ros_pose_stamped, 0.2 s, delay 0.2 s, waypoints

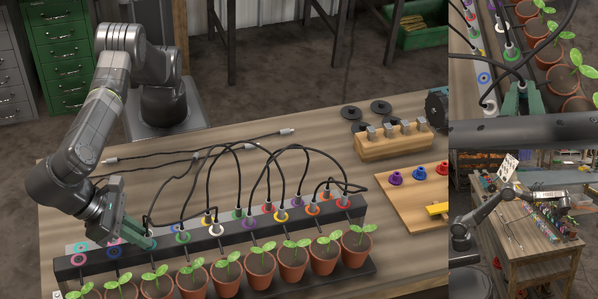R 738 -151 125, 18 64 -74, 96 -26 0, 12. Base. Camera 1504 -178 1056, -71 18 -68, 26 97 -1
pose: {position: {x: 0.7381, y: -0.1508, z: 0.1248}, orientation: {x: -0.742, y: -0.567, z: -0.286, w: 0.216}}
gripper: {position: 0.0124}
base: {forward: 0.0000, left: 0.0000, turn_left: 0.000}

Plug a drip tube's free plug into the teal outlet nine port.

pose: {position: {x: 0.7366, y: -0.1537, z: 0.1284}, orientation: {x: -0.742, y: -0.566, z: -0.285, w: 0.217}}
gripper: {position: 0.0304}
base: {forward: -0.0004, left: -0.0003, turn_left: 0.000}
